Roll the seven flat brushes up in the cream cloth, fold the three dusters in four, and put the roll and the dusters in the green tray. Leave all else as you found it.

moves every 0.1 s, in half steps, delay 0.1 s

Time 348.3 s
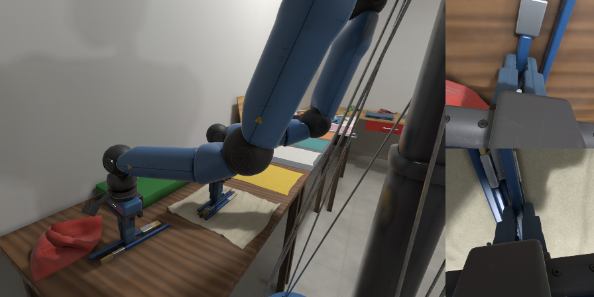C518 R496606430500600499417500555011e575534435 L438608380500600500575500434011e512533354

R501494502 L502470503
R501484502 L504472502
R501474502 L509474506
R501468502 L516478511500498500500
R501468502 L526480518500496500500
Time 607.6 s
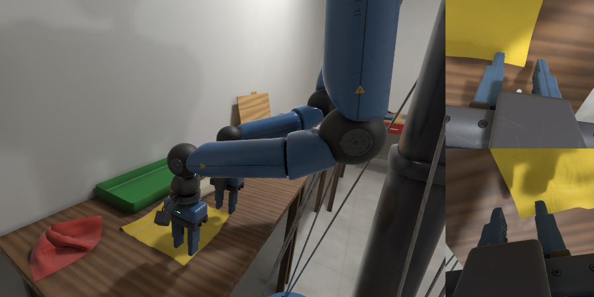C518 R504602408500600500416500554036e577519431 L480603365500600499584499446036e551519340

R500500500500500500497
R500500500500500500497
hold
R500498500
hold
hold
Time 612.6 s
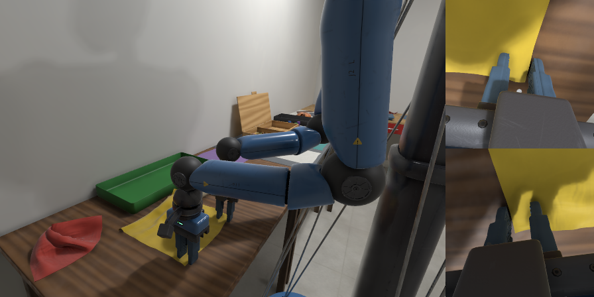C518 R504610409499600500409499542025e580538432 L480610366499600500584501446026e555537339

hold
R502506499 L502506499
hold
hold
L502504499
hold
hold
L502506499
hold
hold
L502504499
hold
L502506499
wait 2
R502504499499500498492 L502504499502500499490
hold
L502506499
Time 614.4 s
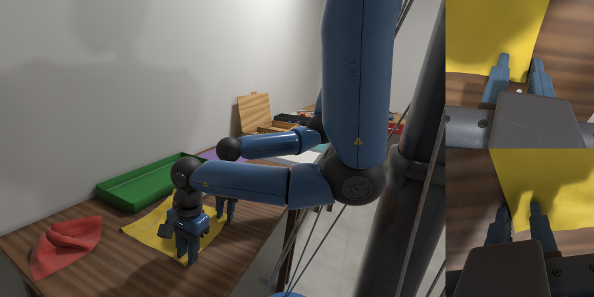C518 R504610409500600500409499542025e580538431 L480610366499600501584501446026e555537339

hold
R502506499499500498497 L504504499
hold
R503506500500500500494 L503504498499500498492
L502506499
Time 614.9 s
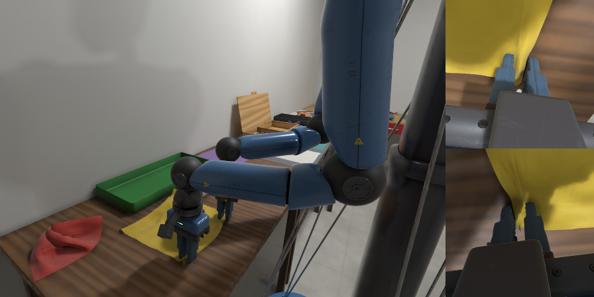C518 R504610409499600500409499542009e580538431 L480610366499600501584501446006e555537339

L502506499499500498503
hold
R503506500499500498495 L502504499499500498495
hold
hold
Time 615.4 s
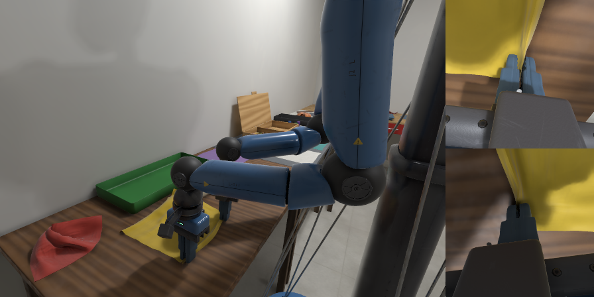C518 R504610409499600500409499542003e580538432 L481610366500600500584500446008e555537339

L502506499
hold
hold
L502504499
hold
L502506499
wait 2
L502504499
hold
L502506499
hold
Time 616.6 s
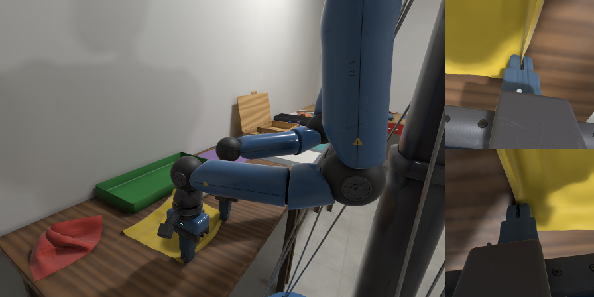C518 R504610409499600500409500542003e580538432 L481610366499600500584500446002e555537339

hold
L502504499
hold
L502506499
hold
hold
L502504499
hold
L502506499
hold
hold
L502504499
hold
L502506499
hold
hold
L502504499
hold
L502506499
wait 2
L502504499
hold
L502506499
hold
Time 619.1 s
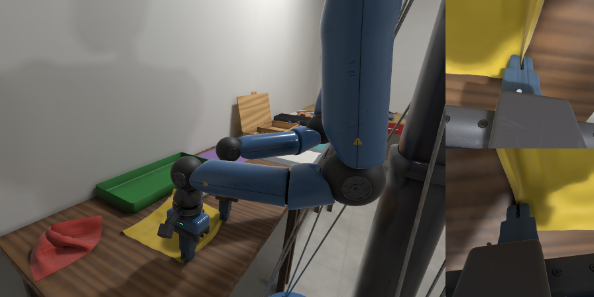C518 R504610409500600500409500542003e580538432 L481610366500600500584500446002e555537339

hold
L502504499
hold
L502506499
hold
hold
hold
L502504499
hold
hold
L502506499
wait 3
R504502499500502497500 L503500498500498497500
R508496497 L506496495
R511490494498504497500 L508490494498500497500
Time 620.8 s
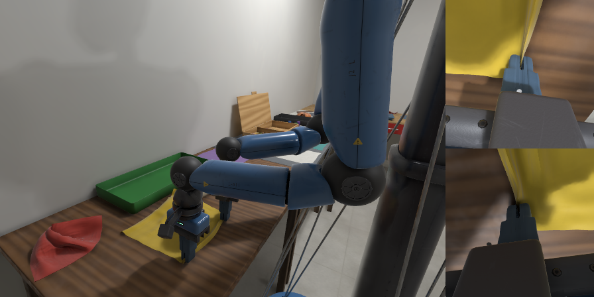C518 R505610409500600500410500543003e580538432 L481610365500600500584500446002e555537339

R514488492498504497500 L510486493498500497500
R518490491498504494500 L514490492499500496500
R522494489497504492500 L517494490498500494500
R525498486497506492500 L520496487495500494500
R528498484497506492500 L522498483494500492500
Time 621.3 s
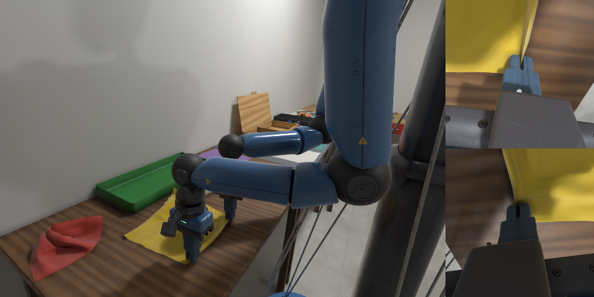C518 R509608406505600497411506546003e581538432 L485607363504600498584495446002e556537339

R530498480496504491500 L526498481494500492500
R532498479494504492500 L528498481494500492500
R533498480494506492500 L527498482494500492500
R532498483497504492500 L525498484494500492500
R528498484497504492500 L524498485494500492500
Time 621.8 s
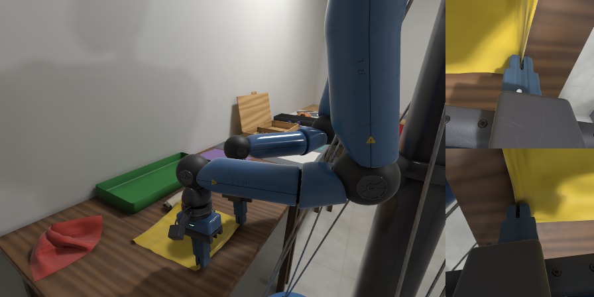C518 R519607400513599493415515550002e585539432 L492607358513599492584485447002e560536338

R524498485496504491500 L520498487495500494500
R517498490497504492500 L514498489497500492500
R511496494496504495500 L510496493497500492500
R506492498 L503492498498500497500
R501488502 L498486501
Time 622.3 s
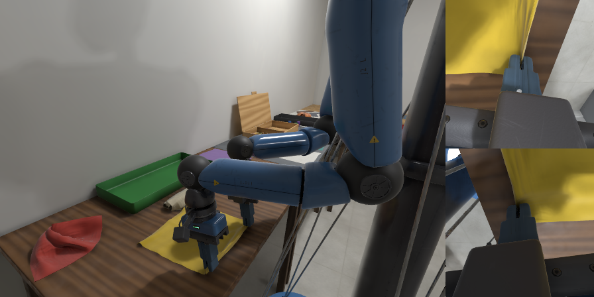C518 R523606397518598489417521552002e586539433 L496606355518598489582479448002e561536338

R497482502501500502500 L497480502501500502500
R495476504 L496476501
R495472504503500500500 L494474502501500502500
R494470505 L492470503500500503500
R494472505501500502500 L492470506500500503500
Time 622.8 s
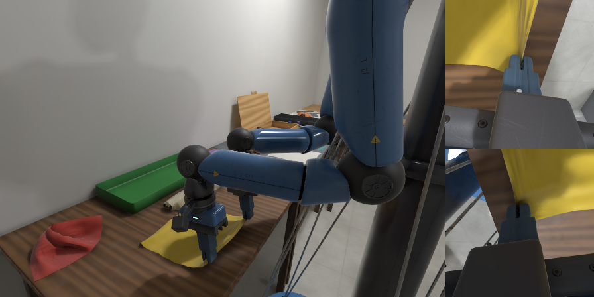C518 R522600398517598490417519553002e586539433 L495600356517598490583481447002e561536338

R492474506 L490474507501500502500
R486472511501500502500 L484474509
R478472514 L478474511501500502500
R472474516501500502500 L472474516
R469476518 L469476518
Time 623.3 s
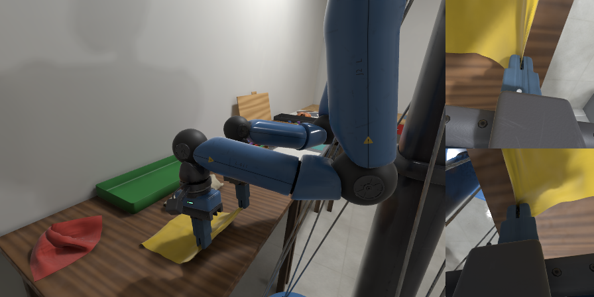C518 R517592401515598490417517553002e583539432 L490592359514599491583483447002e557537338

R475482516503500500500 L475480516500500500500
R482488513 L481486512
R490492507 L492494506
L498498501
hold
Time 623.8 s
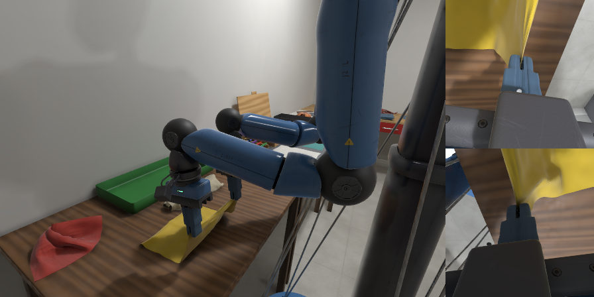C518 R512589404514599492417517553002e580538432 L485589362514599492583483447002e552538340

hold
hold
R509504496499500498500 L505502496
R517506490498500497500 L513506490499500498500
R527508482496500495500 L522510486498500497500
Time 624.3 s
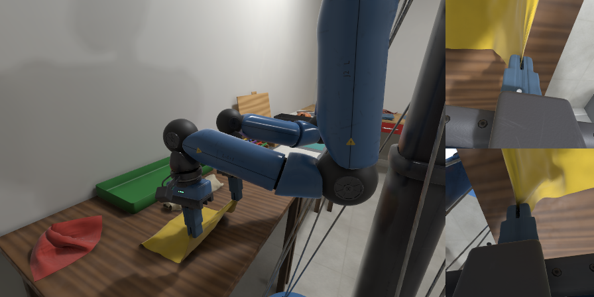C518 R514589403516598491417518553002e581538432 L487589361515599491583483447002e553538339

R533510478496500495500 L527514482498500497500
R536512475496500495500 L529516478496500495500
R538512477497500492500 L529514478496500495500
R530508480497500492500 L522510483496500495500
R518504487495500494500 L513506490
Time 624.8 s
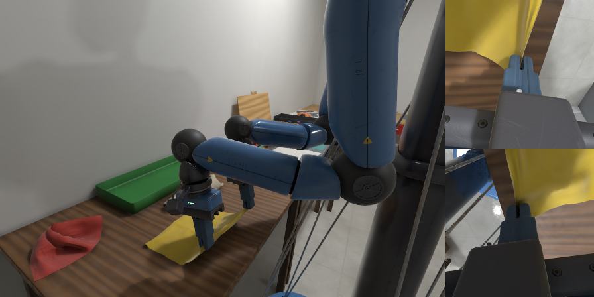C518 R522592397520597488418524552002e585539432 L494593357519598489582479448002e558537338

R500500500499500498500 L499500498
R483494510502500503500 L485494506501500502500
R467486520505500506500 L472486516502500503500
R456482528505500506500 L462480523502500506500
R452482529504500505500 L458476524502500506500
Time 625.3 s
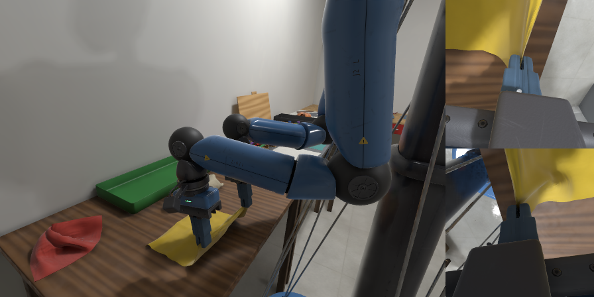C518 R517590400518598489418521552002e582539432 L489591359517598490583481447002e555537339

R453482527504500505500 L460478523502500503500
R462484523505500506500 L469484518502500503500
R475490516 L480488513
R489494508502500503500 L489492506
hold
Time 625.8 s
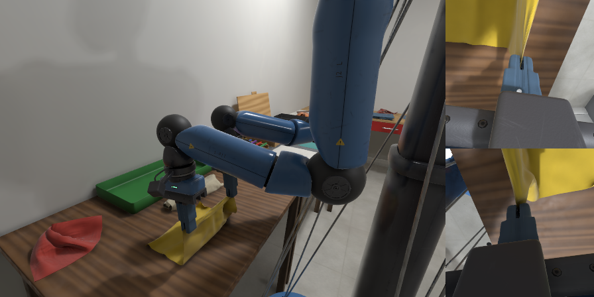C518 R508587405514599491417517553002e577538431 L482587363514599491583483447002e548539341

hold
hold
L500500500
hold
R495502504499500498500 L497500502
R488502507498500497500 L489502506498500497500
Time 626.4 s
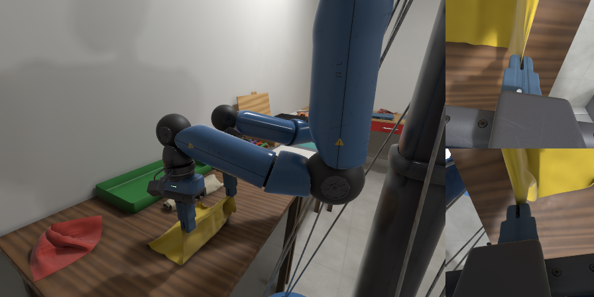C518 R508587405514599492417516553002e577538431 L482587363514599491583483447002e548539341

R477504512496500495500 L478506511496500495500
R467508520497500492500 L468508517495500494500
R463512520497500492500 L463512520495500494500
R463512520495500494500 L463514520497500492500
R467512520494500492500 L467516520497500492500
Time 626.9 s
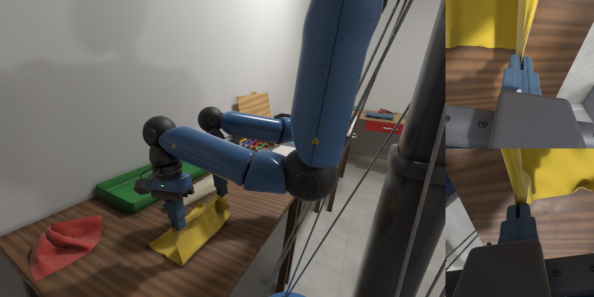C518 R501589410520597488418523552002e569536431 L474589368519597488582477448002e538539345

R470514517496500491500 L472518516495500494500
R472518516496500491500 L475518514494500492500
R474522515494500492500 L477518512493500490500
R475524514494500492500 L477520512493500490500
R478524511495500494500 L478522511496500491500
